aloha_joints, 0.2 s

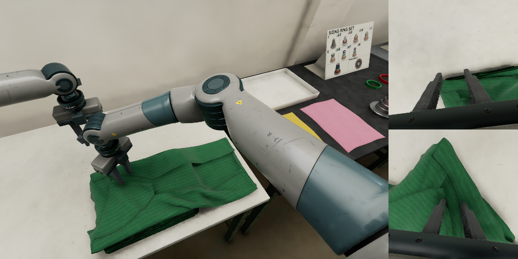R joints 82 -21 -111 70 -90 70 -155, 479 261 89, -1 0 -100, 92 -40 -1, 36. L joints 88 58 -100 104 86 -79 -111, 579 367 181, 0 0 -100, 38 -93 0, 51. Torso joints 812. Base. Head 0 48. Camera 135 4 735, 67 0 -75, 0 -100 0
[1.530, 1.005, -1.742, 1.821, 1.494, -1.376, -1.930, 0.40, 1.439, -0.360, -1.939, 1.220, -1.572, 1.225, -2.703, 0.28, 0.812, 0.000, 0.000, 0.000, 0.001, 0.838]

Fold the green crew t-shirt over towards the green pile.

[1.529, 0.984, -1.737, 1.782, 1.499, -1.377, -1.948, 0.40, 1.457, -0.334, -1.929, 1.222, -1.570, 1.224, -2.712, 0.28, 0.812, 0.000, 0.000, 0.000, 0.000, 0.838]
